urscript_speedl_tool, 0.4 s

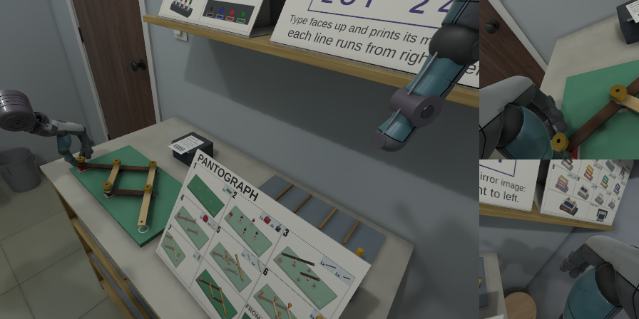R 192 87 174, 0 100 -1, 100 0 7, 119, tips 21 -14 152, 30 130 154, 6 130 155. L -522 542 731, 2 100 -1, -22 0 -98, 27, tips 21 -34 153, 33 -82 155, 9 -82 154. Base. Camera 609, 3 58 81, 100 -6 0

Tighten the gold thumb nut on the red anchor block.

speedl(in_tool([0.000, 0.000, 0.000, 0.00, 0.00, 0.00]), a=5) # right
rq_move(0) # right
set_thumb([0.000, 0.000, 0.000]) # right
set_index([0.000, 0.000, 0.000]) # right
set_middle([0.000, 0.000, 0.000]) # right
speedl(in_tool([0.002, -0.002, 0.000, 0.00, -0.01, -1.68]), a=5) # left
rq_move(197) # left
set_thumb([0.000, 0.000, 0.000]) # left
set_index([0.000, 0.000, 0.000]) # left
set_middle([0.000, 0.000, 0.000]) # left
set_base([0.000, 0.000, 0.000])
